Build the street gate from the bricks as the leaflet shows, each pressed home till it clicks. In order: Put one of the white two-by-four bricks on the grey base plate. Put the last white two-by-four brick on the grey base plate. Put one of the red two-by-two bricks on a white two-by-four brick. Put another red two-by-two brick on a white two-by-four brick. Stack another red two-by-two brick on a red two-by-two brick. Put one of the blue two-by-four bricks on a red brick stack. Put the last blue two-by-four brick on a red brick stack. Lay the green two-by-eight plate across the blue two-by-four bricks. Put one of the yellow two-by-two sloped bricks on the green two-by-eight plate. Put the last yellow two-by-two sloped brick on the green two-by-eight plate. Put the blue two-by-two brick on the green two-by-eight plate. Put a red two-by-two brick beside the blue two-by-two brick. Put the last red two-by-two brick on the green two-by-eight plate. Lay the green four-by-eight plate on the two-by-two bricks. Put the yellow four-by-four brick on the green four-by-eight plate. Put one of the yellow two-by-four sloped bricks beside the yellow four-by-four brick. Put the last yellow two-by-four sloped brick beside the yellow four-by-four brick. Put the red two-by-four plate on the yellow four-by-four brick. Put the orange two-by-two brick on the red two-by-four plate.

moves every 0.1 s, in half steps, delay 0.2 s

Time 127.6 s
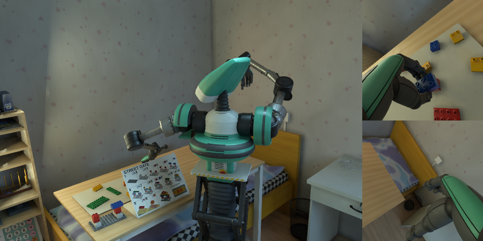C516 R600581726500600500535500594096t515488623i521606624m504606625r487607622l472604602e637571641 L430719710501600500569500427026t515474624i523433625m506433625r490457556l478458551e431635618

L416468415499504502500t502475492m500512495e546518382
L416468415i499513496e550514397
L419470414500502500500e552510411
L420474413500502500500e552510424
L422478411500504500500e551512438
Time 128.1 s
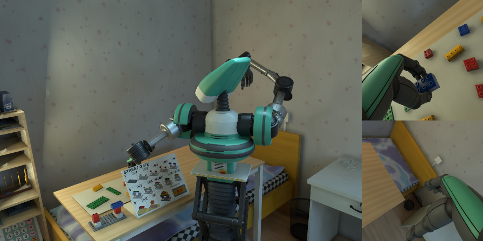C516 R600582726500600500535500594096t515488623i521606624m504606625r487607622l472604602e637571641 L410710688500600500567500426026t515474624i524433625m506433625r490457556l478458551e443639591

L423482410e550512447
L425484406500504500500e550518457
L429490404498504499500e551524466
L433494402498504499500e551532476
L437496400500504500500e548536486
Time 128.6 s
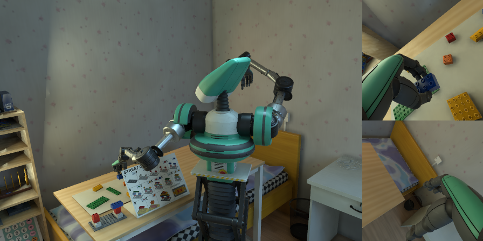C516 R600582726500600500535500594096t515488623i521606624m504606625r487607622l472604602e637571641 L393706666500600500566500425026t515474624i524433625m506433625r490457556l478458551e456643578

L442500394500504500500e548542493
L449504392500504500500e546544502
L456508389500504500500e542546511
L462510387499504502500e530530507
L466514385499504502500e517510498
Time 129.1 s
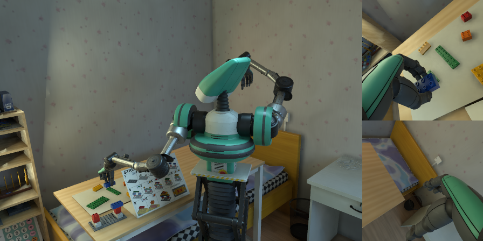C516 R600581726500600500535500594096t515488623i521606624m504606625r487607622l472604602e637571640 L380706636500600501564501423026t515474624i524433625m506433625r490457556l478458551e467653578

L469514384499504502500e506496492
L473516382500504500500e503502500
L479518382e500504503
L486524389500504500500
L487526398
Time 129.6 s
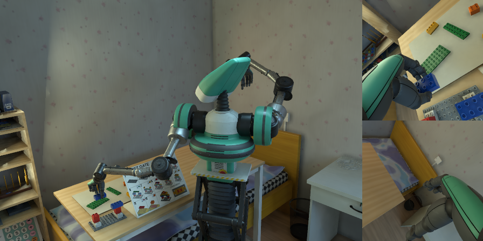C516 R600582726500600500535500594096t515488623i521606624m504606625r487607622l472604602e637571641 L374710607500600501562501421026t515474624i524433625m506433625r490457556l478458551e470655578

L492532421
L495540454
L498536483
hold
L500504500
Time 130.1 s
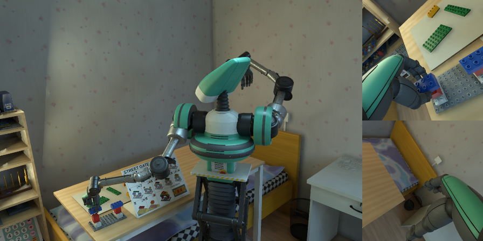C516 R600582726500600500535500594096t515488623i521606624m504606625r487607622l472604602e637571640 L373718593500600500561500421026t515474624i524433625m506433625r490457556l478458551e467654579

hold
hold
L503504500
L503508500500498503500
L502510501
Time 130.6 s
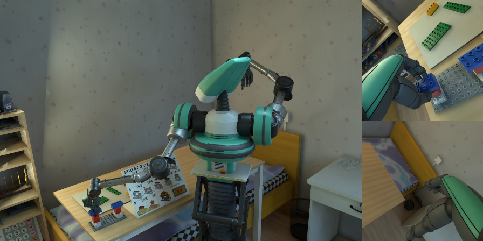C516 R600582726500600500535500594096t515488623i521606624m504606625r487607622l472604602e637571641 L373719593500600500561500421026t515474624i524433625m506433625r490457556l478458551e467654579

L499508502
L496506502
L496506502
L497508500
L500510500
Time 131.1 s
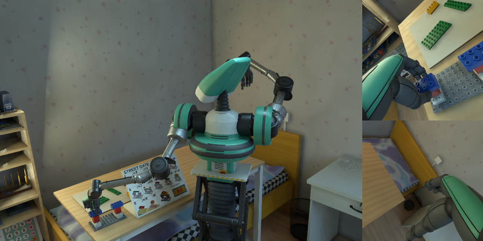C516 R600582726500600500535500594096t515488623i521606624m504606625r487607622l472604602e637571641 L373721593498600500562501421026t515474624i524433625m506433625r490457556l478458551e467655580

Lt503474492
hold
L500508500
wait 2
L501510498
L501514498
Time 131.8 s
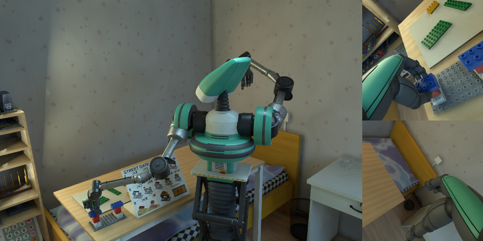C516 R600582726500600500535500594096t515488623i521606624m504606625r487607622l472604602e637571641 L373721593498600500562501421026t515474624i524434625m506433625r490457556l478458551e467655580

L501518498
L501522498
L501520498t504473491i498513496
hold
Lt504472491i498514496m500512496
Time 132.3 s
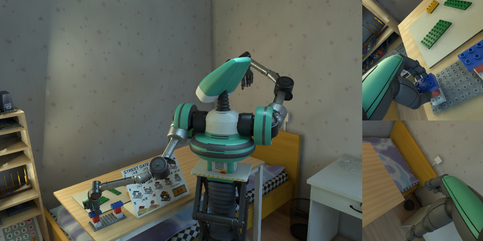C516 R600582726500600500535500594096t515488623i521606624m504606625r487607622l472604602e637571641 L373722593498600500562502421026t515474624i524434625m506433624r490457556l478458551e467655581

Lt504471490m500513496
hold
L501518498500500497500
L501520498499500494500
L501522498500500493500
L501526498499500494500
Lt502472490i498513496
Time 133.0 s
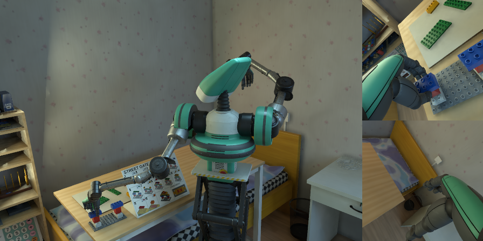C516 R601582726500600500535500594096t515488623i521606624m504606625r487607622l472604602e637571640 L373722593500600501562501421026t515474624i524434625m507433625r490457556l478458551e465655581

hold
hold
L503512500500500500500t502479494i499510498m499509497
L503500500499500502500t501493498i500503499m500503499
L503498500499500502500t500501500i500499500m501500500
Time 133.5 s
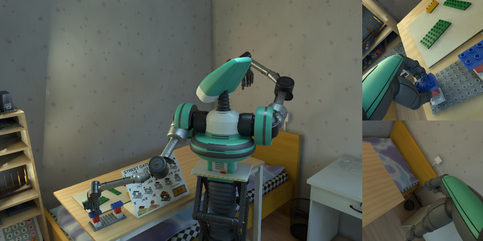C516 R601582726500600500535500594096t515488623i521606624m504606625r487607622l472604602e637571641 L373722593500600500562501421026t515474624i523433625m507433625r490457556l478458551e465655581

Lt500501500i500499500m500499500
Lt500501500i500499500m500499500
Lt500502500i500498500m500498500
L500500500t500505500i500495500m500496500r500501501l500501501
Lt500504500m499496500r500503503l500500503
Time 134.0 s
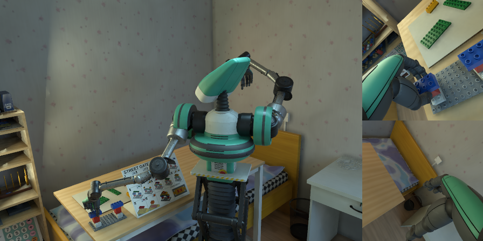C516 R600582726500600500535500594096t515488623i521606624m504606625r487607622l472604602e637571640 L373722593499600500562501421031t515477624i524431625m507431625r490457556l478458551e467655580

Lr500502506l500501503
L500490500r500501504l501503504
L500474500r500500503l501502505
L501460498r500499504l500500503
L500454500r500500504l500499503
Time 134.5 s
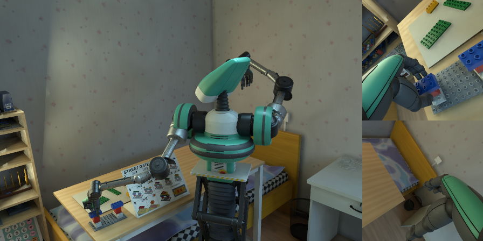C516 R600582726500600500535500594096t515488623i521606624m504606625r487607622l472604602e637571640 L373719593499600500561501421039t515481624i524426625m506427625r490460562l479461557e467655580

L503464492r500499503l500500502
L508484479t500499500r500500502
L513500470
L514504471500500497500
L510506480
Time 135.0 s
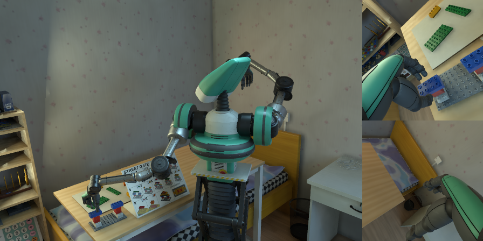C516 R600582726500600500535500594096t515488623i521606624m504606625r487607622l472604602e637571641 L375714589499600500562501421039t515480624i524426625m506427625r490460566l478461559e470653576

L506514489
L501520498
L500524500
L500524500
L501526498m500499501
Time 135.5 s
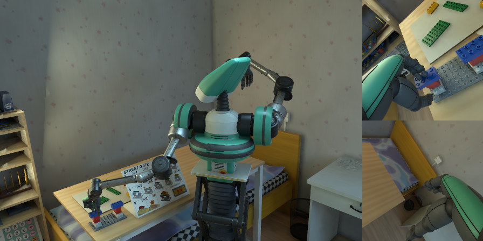C516 R600582726500600500535500594096t515488623i521606624m504606625r487607622l472604602e637571641 L376717587500600500561500421038t515480624i524427625m506427625r490460566l478461559e470653577

L501532496i500498501
L502536494i500497501m500497502
L502538494498500496500i500496501
L502536491i500495501m500496503
L502536491i501494501
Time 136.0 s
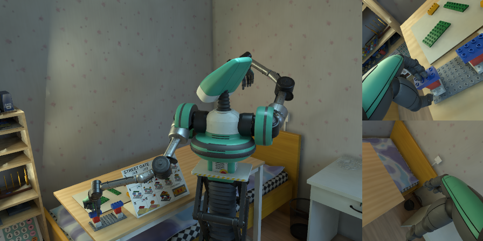C516 R601582726500600500535500594096t515488623i521606624m504606625r487607622l472604602e637571641 L376717587497600502561503421036t515480624i523429625m506428623r490460566l478461559e469654578

Lm500495504
Li500494501
hold
Li500494502m499495505
L501530496i500493502
L500498500
L500468507m499495504
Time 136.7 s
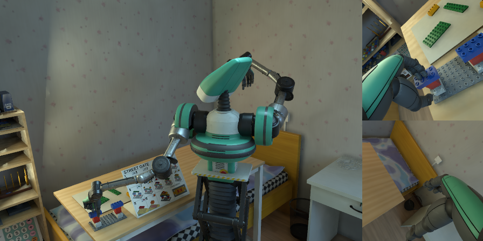C516 R601582726500600500535500594096t515488623i521606624m504606625r487607622l472604602e637571641 L376717586497600503561504421038t515480624i524428625m507427624r490460566l478461559e469654578

L497466510
L498476506497500498500i500502499m500501498
Li500504499m500504497
Li500504499
hold
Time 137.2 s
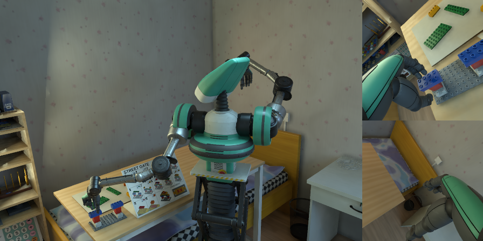C516 R599581726500600500535500594096t515488623i521606624m504606625r487607622l472604602e637571641 L376712587500600500561500421041t515480624i524424626m506424627r490460566l478461559e470652575

Lt500501500i499500500m500501499
Lt500508502i499491502m500510495
Lt500519502i496482502m499522479
Lt500527500i495475499m500528461
Lt500524497i494479496m501519457
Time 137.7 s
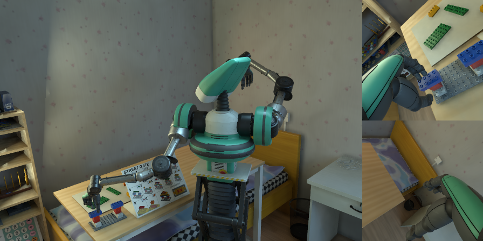C516 R600581726500600500535500594096t515488623i521606624m504606625r487607622l472604602e637571641 L376712587500600500561500421047t515488626i522416628m505438618r490460566l478461559e471652575

Li495487496m501507473
Li497495498
Lm500500496
hold
hold
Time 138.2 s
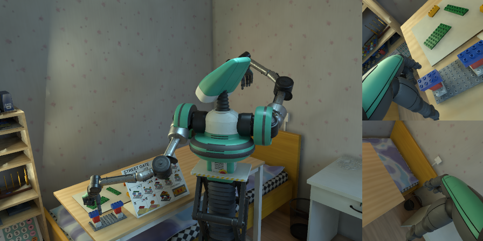C516 R600582726500600500535500594096t515488623i521606624m504606625r487607622l472604602e637571641 L376712587500600500561500421071t515512623i515396624m506456576r490460566l478461559e471652575

hold
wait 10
L498488519500492500500t500494501i500502500e509512504
L497474540500482500500t500488501i500507501e518522509
L495460564498470499500t500485501i500512501e525532516
L492450577498462499500t500488496i500509499e523542530
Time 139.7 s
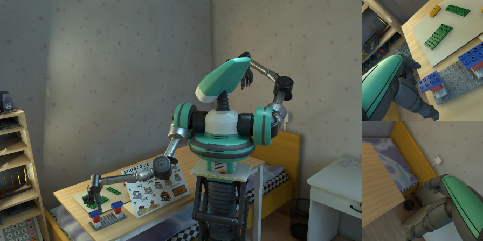C516 R600581726500600500535500594096t515488623i521606624m504606625r487607622l472604602e637571640 L375709592500600500567500426059t515503624i515403626m506456574r490460566l478461559e472654576

L491444586497458500500t500489490e516546539
L491444588497456500500t501488483i500507490e506536535
L491444588500456500500t501490486i500511483
L490446590500456500500t500495492i501511484
L489450592500458500500t500496497i501508491
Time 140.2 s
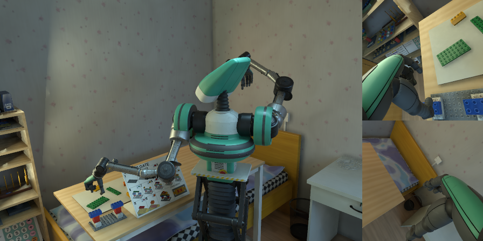C516 R600582726500600500535500594096t515488623i521606624m504606625r487607622l472604602e637571641 L373696614500600500589500454031t516484608i516420613m506456574r490460566l478461559e475663584

L490460597500458500500t500497499i500503498
L487474600500456500500t500497499i500501499
L486488605500456500500t500494499i500504499m500500498r500500498l501500499
L485504604497456500500t500499500i500501500m501500500r500501500l501500500
L486518602497458500500t500498500i500504500m500500499r500500499l500500499
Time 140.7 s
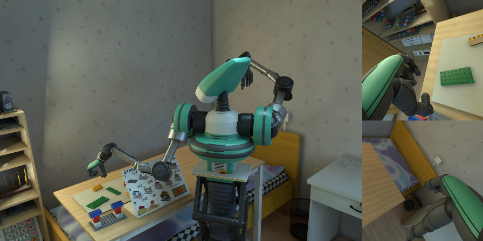C516 R600582726500600500535500594096t515488623i521606624m504606625r487607622l472604602e637571641 L369689639500600500599500489023t516479606i517427607m506456573r490460565l479461559e466666596

L486526602499458502500t500502501i500499501m500500501r500500501l500500501
L487530600500458500500t500502500
L488536599500458500500i500498500
L494542595500458500500
L502554587499458502500
